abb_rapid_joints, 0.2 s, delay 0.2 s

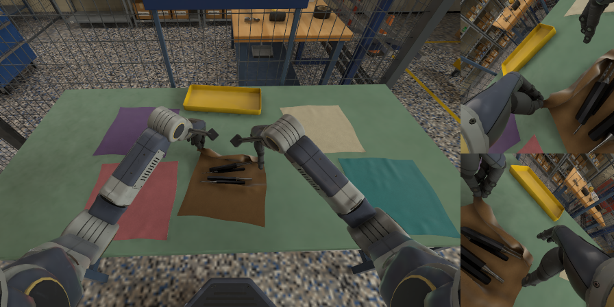R joints 30 42 -64 98 18 -82 34, 534 -90 915, 1 -1 -100, 99 14 1, 96, tips 15 -12 123, 21 101 126, 4 107 125, -13 107 122, -28 104 102. L joints 27 41 -54 90 23 -76 18, 571 104 907, 2 0 -100, -97 26 -2, 0, tips 14 -41 125, 21 -51 126, 3 -49 125, -13 -47 122, -28 -49 110. Torso joints 599. Base. Head 0 52. Camera 109 0 1453, 61 0 -79, 0 -100 0
T_ROB_R: MoveAbsJ [30.0,42.0,-64.3,97.9,18.4,-82.1,34.4], vmax, fine, tool0;
T_ROB_R: g_MoveTo 96.0;
T_ROB_R: Set_thumb [15.4,-11.8,122.8];
T_ROB_R: Set_index [20.7,101.3,125.6];
T_ROB_R: Set_middle [3.8,106.6,125.0];
T_ROB_R: Set_ring [-12.7,107.2,121.8];
T_ROB_R: Set_little [-27.9,104.2,102.3];
T_ROB_L: MoveAbsJ [27.3,40.9,-54.4,89.5,23.0,-75.6,18.2], vmax, fine, tool0;
T_ROB_L: g_MoveTo 0.0;
T_ROB_L: Set_thumb [14.2,-40.8,124.6];
T_ROB_L: Set_index [20.6,-51.4,125.9];
T_ROB_L: Set_middle [3.5,-49.0,124.7];
T_ROB_L: Set_ring [-12.5,-47.2,121.6];
T_ROB_L: Set_little [-27.7,-49.4,109.5];
Set_torso [599.4];
Set_base [0.0,0.0,0.0];
Set_head [-0.1,52.1];

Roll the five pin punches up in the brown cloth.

T_ROB_R: MoveAbsJ [29.8,42.4,-63.7,97.1,19.4,-81.2,33.5], vmax, fine, tool0;
T_ROB_R: Set_thumb [15.3,-11.9,122.8];
T_ROB_R: Set_index [20.9,105.5,123.9];
T_ROB_R: Set_middle [4.6,106.0,125.0];
T_ROB_R: Set_ring [-12.6,107.2,121.9];
T_ROB_R: Set_little [-27.7,104.2,101.9];
T_ROB_L: Set_thumb [19.0,-72.9,108.4];
T_ROB_L: Set_index [19.2,-32.0,116.9];
T_ROB_L: Set_middle [4.6,-41.5,120.8];
T_ROB_L: Set_ring [-12.5,-47.1,121.6];
T_ROB_L: Set_little [-27.6,-49.4,109.5];
Set_base [0.1,0.1,0.0];
